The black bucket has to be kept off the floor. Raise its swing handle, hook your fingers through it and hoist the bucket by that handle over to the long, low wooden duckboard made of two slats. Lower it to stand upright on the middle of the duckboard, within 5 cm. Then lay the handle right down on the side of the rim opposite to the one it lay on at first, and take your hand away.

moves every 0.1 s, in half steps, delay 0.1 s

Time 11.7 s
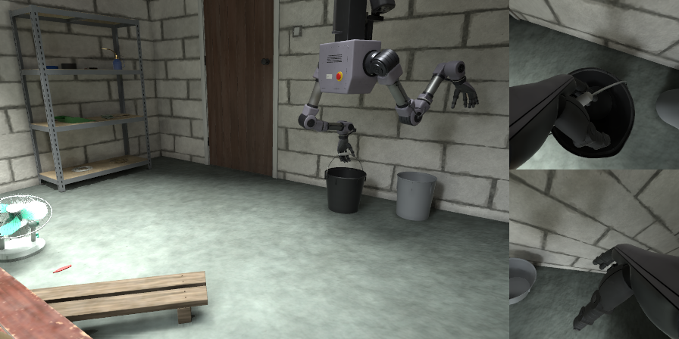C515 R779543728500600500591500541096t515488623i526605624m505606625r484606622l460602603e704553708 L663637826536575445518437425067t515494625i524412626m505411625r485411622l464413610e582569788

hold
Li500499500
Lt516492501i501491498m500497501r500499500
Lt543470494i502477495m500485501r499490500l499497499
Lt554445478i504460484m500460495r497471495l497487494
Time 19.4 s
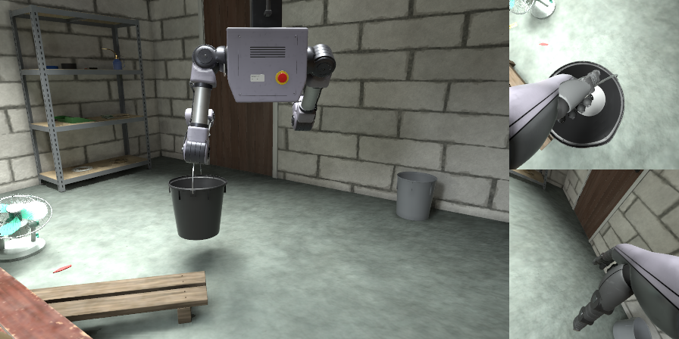C515 R558543735500600500488500599096t515488623i526605624m505606625r484606622l460602603e553553656 L438599655563575518577437494000t562403579i522442588m505442592r488445587l470446579e447571563

B440507557
B442506554
B447506550
B450506548
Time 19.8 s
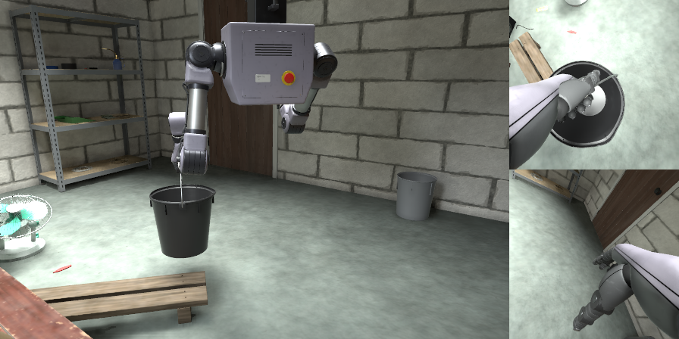C515 R534543715500600500472500596096t515488623i526605624m505606625r484606622l460602603e542553636 L429599616559576528577437507000t562403579i522442588m505442592r488445587l470446579e453571527

B455505543
B458505540
B462505536
B466504532
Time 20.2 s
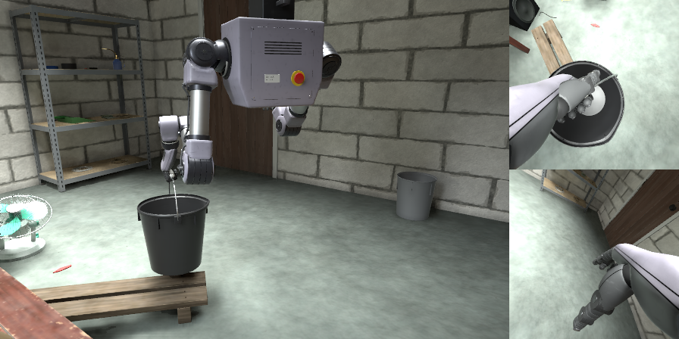C515 R520543700500600500461500592096t515488623i526605624m505606625r484606622l460602603e537553625 L427599590556576535576437515000t562403579i522442588m505442592r488445587l470446579e459571508

B470504528
B475503524
B481503519
B485502514
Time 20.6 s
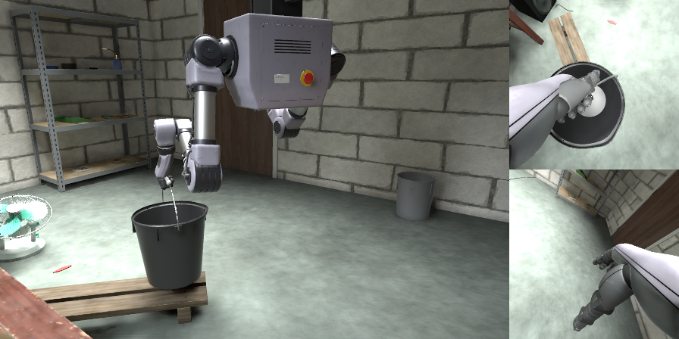C515 R510543687500600500453500588096t515488623i526605624m505606625r484606622l460602603e534553614 L427599569553576539574437522000t562403579i522442588m505442592r488445587l470447579e466571491

B490502509
B495501505
hold
L497498503
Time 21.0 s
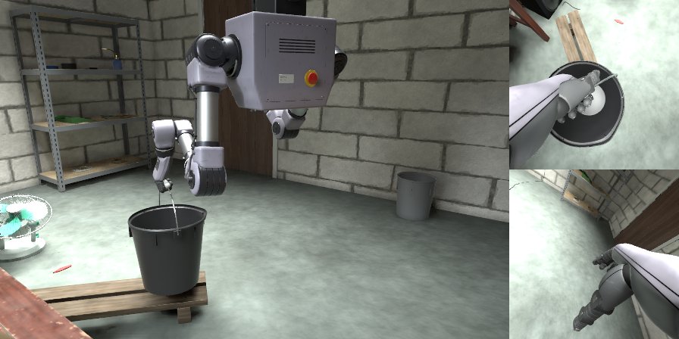C515 R507543682500600500451500587096t515488623i526605624m505606625r484606622l460602603e533553610 L428599562551576541574437524000t562403579i522442588m505442592r488445587l470447579e469571485

hold
hold
hold
hold
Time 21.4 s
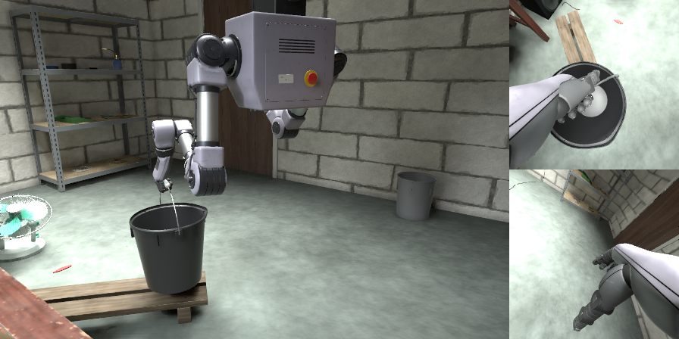C515 R507543682500600500451500587096t515488623i526605624m505606625r484606622l460602603e533553610 L428599562551576541574437524000t562403579i522442588m505442592r488445587l470447579e469571485

hold
hold
L496498499t501500500
L491498498499502502500
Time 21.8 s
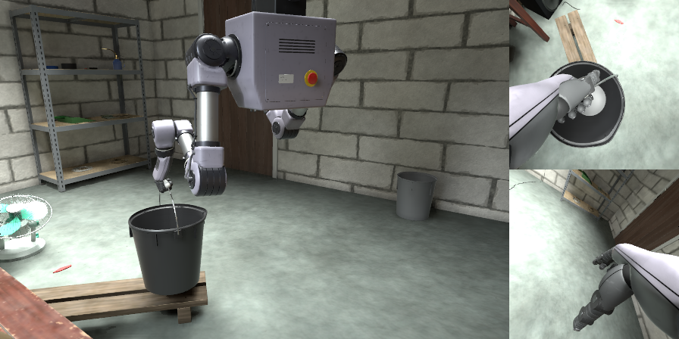C515 R507543682500600500451500587096t515488623i526605624m505606625r484606622l460602603e533553610 L428599562551576541574437524000t562403579i522442588m505442592r488445587l470447579e469571485

L485498495
L478498495497504500500
L470498495500506500500
L463496494500508500500
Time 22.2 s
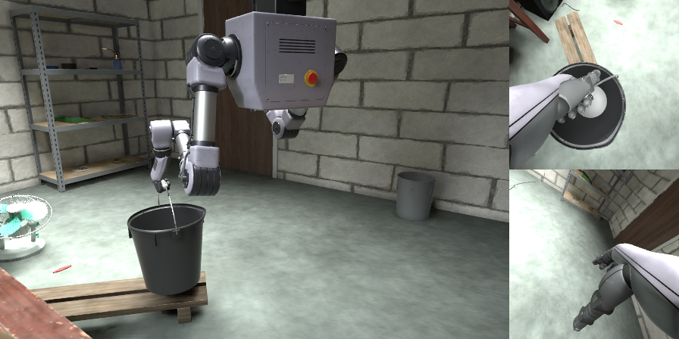C515 R507543682500600500451500587096t515488623i526605624m505606625r484606622l460602603e533553610 L425599561552576540574437523000t563403579i522442588m505442592r488445587l470447579e463570482

L454496490499510502500
L447496489499510502500
L441498486500512500500
L434498485500514500500
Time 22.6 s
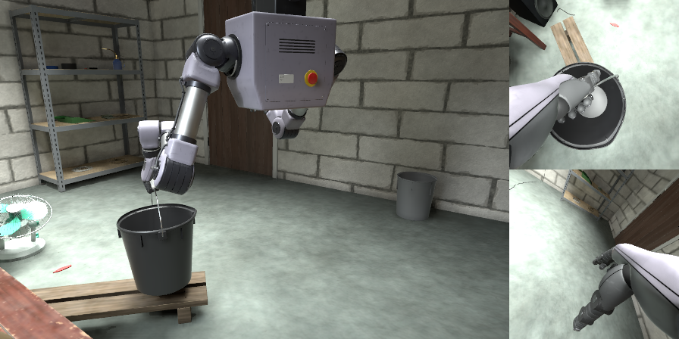C515 R507543682500600500451500587096t515488623i526605624m505606625r484606622l460602603e533553610 L415599560555575536576437517000t563403579i522442588m505442592r488445587l470447579e439560470

L424498485500516503500
L419496484500516503500
L416496484500516500500
L413496481500518500500
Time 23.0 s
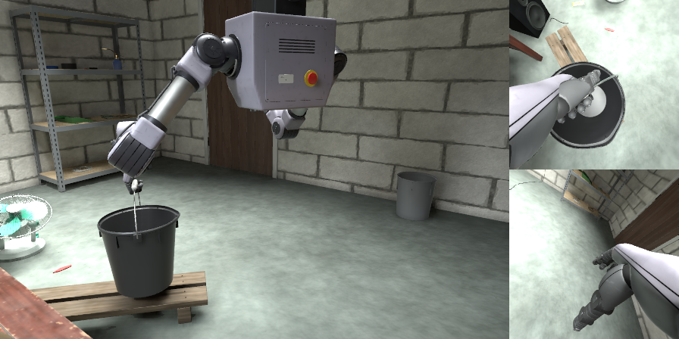C515 R507543682500600500451500587096t515488623i526605624m505606625r484606622l460602603e533553610 L401599556558575531577437508000t563403579i522442588m505442592r488445587l470447579e422546465

L412496483500518503500
L415498483500516503500
L426502485500514503500
L432506484500514503500
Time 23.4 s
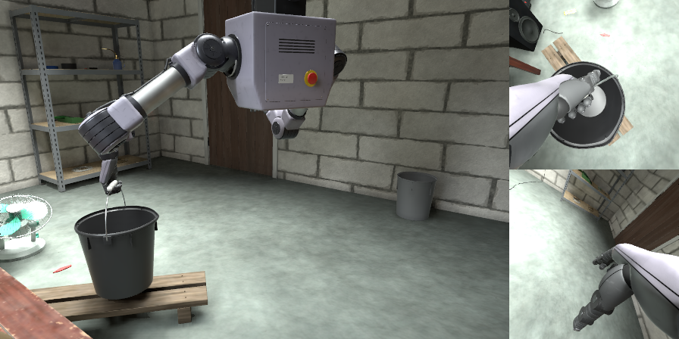C515 R507543682500600500451500587096t515488623i526605624m505606625r484606622l460602603e533553610 L384599552562575524577436498000t563403579i522442588m505442592r488445587l470447579e408533465

L442510488499512502500
L447516489499510502500
L454522492500510503500
L464524493500508503500
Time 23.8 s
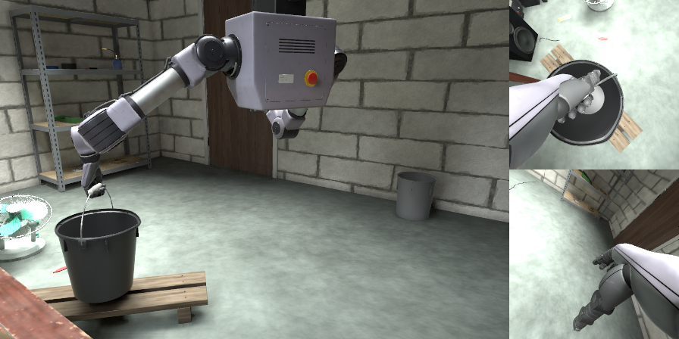C515 R507543682500600500451500587096t515488623i526605624m505606625r484606622l460602603e533553610 L369602549564574518576436489000t563403579i522442588m505442592r488445587l470447579e407536472

L471526494499506502500
L478528495
L484526497497502503500
L491524498
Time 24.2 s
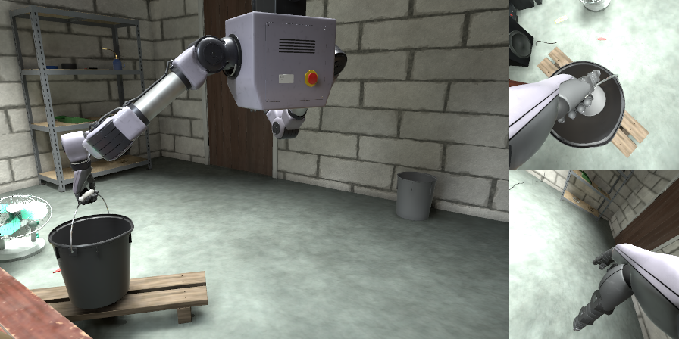C515 R507543682500600500451500587096t515488623i526605624m505606625r484606622l460602603e533553610 L364607548565574515576436486000t563403579i522442588m505442592r488445587l470447579e408541477

L496518499
L497514500
L497506500500500503500
hold
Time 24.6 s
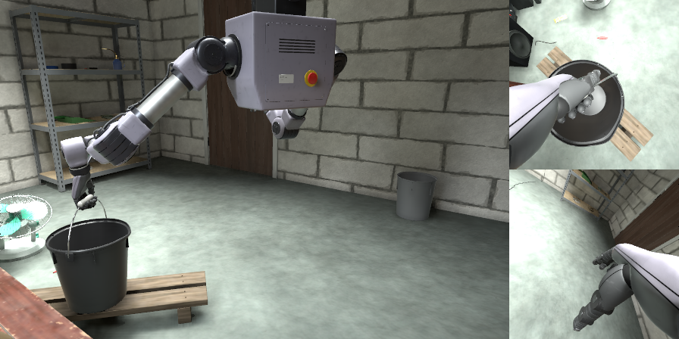C515 R507543682500600500451500587096t515488623i526605624m505606625r484606622l460602603e533553610 L363612547565575514576437486000t563403579i522442588m505442592r488445587l470447579e410544480

hold
hold
L502504501501500498500t502502502i500500504
Lt512522515i500496520m500497505r500499504l500500501
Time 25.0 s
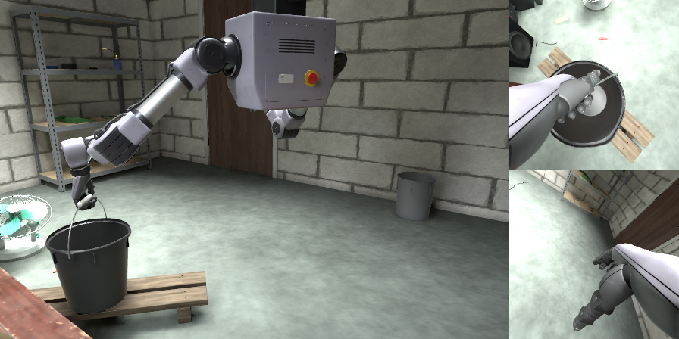C515 R507543682500600500451500587096t515488623i526605624m505606625r484606622l460602603e533553610 L363612548564575515577437486000t563403579i522442588m505442592r488445587l470447579e410545479

Lt507553534i501479535m500486523r500492518l500497511
Lt480581543i503458531m500465531r498472531l497482525
Lt444587530i503461515m500460525r497456528l492461525
Lm500468510r497460515l491456511
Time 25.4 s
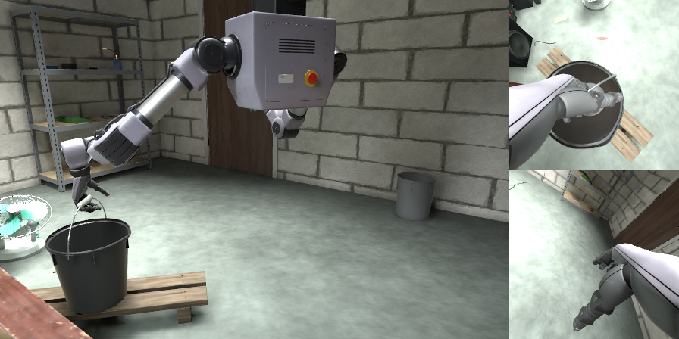C515 R507543682500600500451500587096t515488623i526605624m505606625r484606622l460602603e533553610 L363612548565575515576437485038t562467620i524409627m505418621r487428614l468436599e410545480

Lt468530499i501492498m500484501r498478503
Lt488511497m500493500r499492499
Li500497499m500497500r500496499
Ll500499499
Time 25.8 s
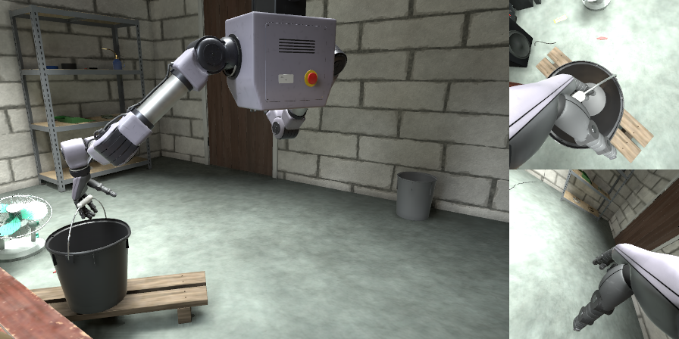C515 R507543682500600500451500587096t515488623i526605624m505606625r484606622l460602603e533553610 L363612548565575515576437485096t517511623i526395625m505394625r484396622l460399604e410545480

Lt499498501i500501500r500501500l500501500
L498500499499500504500t499492501i500504501m500504500r500505500l501502501
L497504497498498512500t500488501i499507501m500507500r501508500l501503502
L494510495495496522500t500489501i499509501m500510500r501510500l501504502
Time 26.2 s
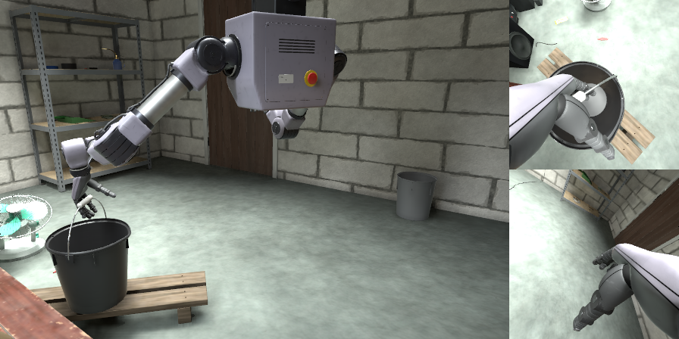C515 R507543682500600500451500587096t515488623i526605624m505606625r484606622l460602603e533553610 L363612548563576515578439486096t515508624i526398625m505396625r484398622l461403606e410545479

L492516494493494533500t500491501i499510500m500511500r501511500l501504502
L490516494492492543500i499510500m500511500r500505500l501507503
L489518491491492545500i500503500m500505500r500505500l501504501
L489520488491494548500t500499498i500503500m500504500r500503500l501504501
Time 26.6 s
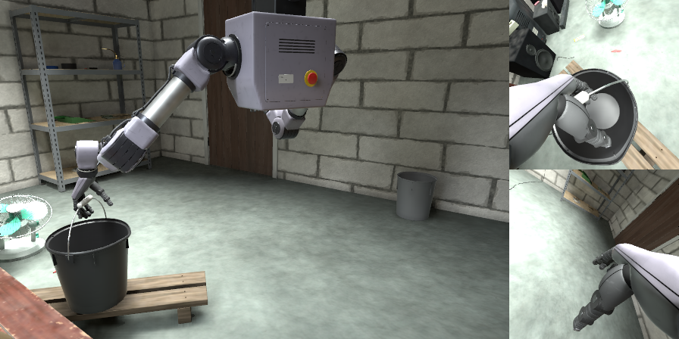C515 R507543682500600500451500587096t515488623i526605624m505606625r484606622l460602603e533553610 L359616546537592512593464494071t515496625i524411626m505410625r485409622l463410609e418550476

L492520488490496549500t500501500i500503500
L508518488489496543500t500488500i499511499m500506499l500501501
L529516491491496535500t500500499i500501500m500501500r500501500
L536514491494498532500t500498500i500501500m500501500
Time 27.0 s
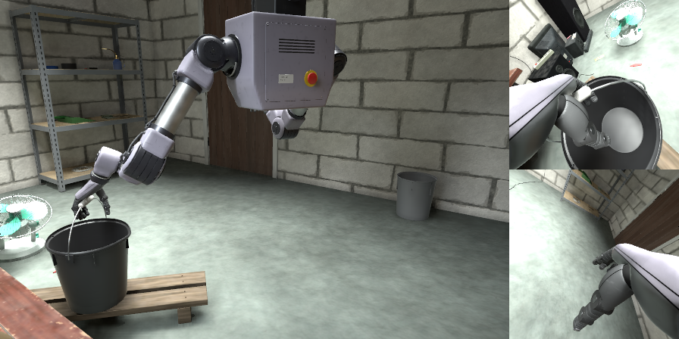C515 R507543682500600500451500587096t515488623i526605624m505606625r484606622l460602603e533553610 L360620543507600506600493498059t515490625i524417625m505414625r485411622l463411609e432559475

L533514489494498532500t500504499i501495500m500498500
L536510486494498537500t500502500
L543504484495498543500m500499500
L554510486497500547500
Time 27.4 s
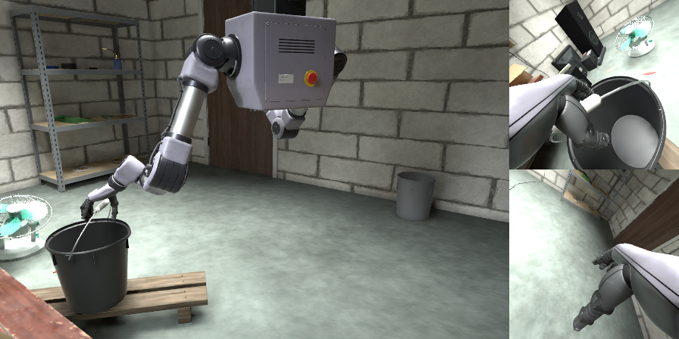C515 R507543682500600500451500587096t515488623i526605624m505606625r484606622l460602603e533553610 L365621541483599502599517499066t515494625i524413625m505412625r486412622l463412609e444563475

L565520492500500547500
L564534496500500540500
L555544500501500533500
L538548501502502523500
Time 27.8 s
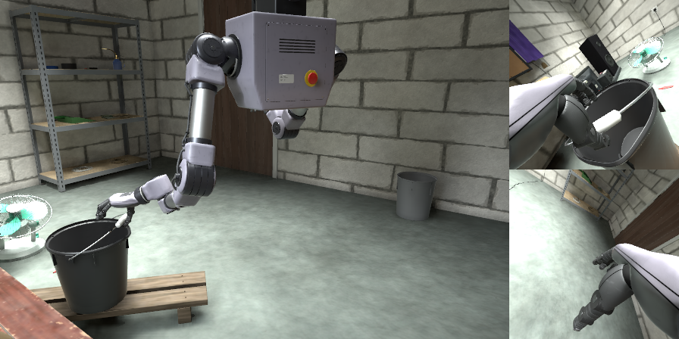C515 R507543682500600500451500587096t515488623i526605624m505606625r484606622l460602603e533553610 L377626539453588500588547499068t515495625i524413625m505412625r486412622l463412609e462567475

L526548501503502515500
L514544499502500510500
L508540499500500506500
L503534500t500499500
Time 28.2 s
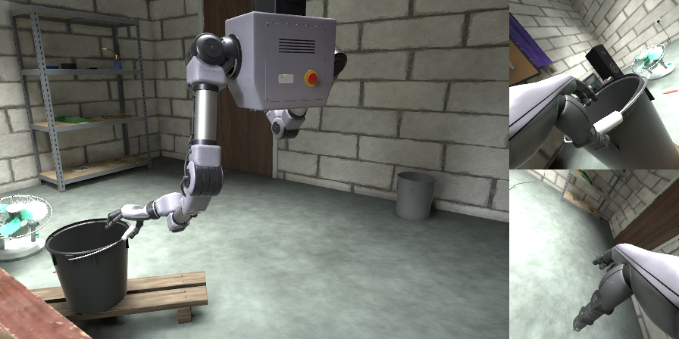C515 R507543682500600500451500587096t515488623i526605624m505606625r484606622l460602603e533553610 L382635539444583501583556499068t515495625i524413625m505412625r486412622l463412609e467569479

L500530500
L500524500500500500500
L503518500
L503512500
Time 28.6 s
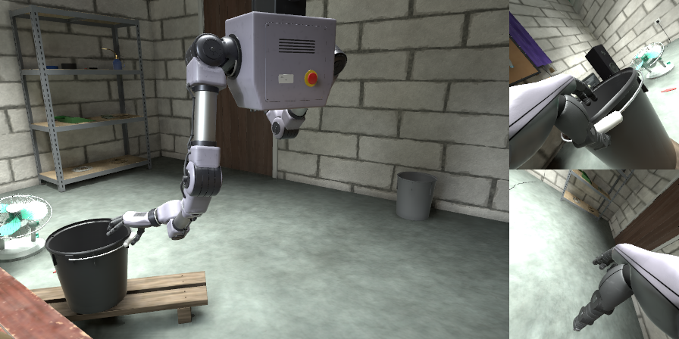C515 R507543682500600500451500587096t515488623i526605624m505606625r484606622l460602603e533553610 L382642540443582501582557499067t515495625i524413625m505412625r486412622l463412609e466570483

L501506498500500500500
hold
hold
L500500500t500501500i500499500m500499500r500499500
L504504501t500504500i500496500m500496500r500496500l499497499
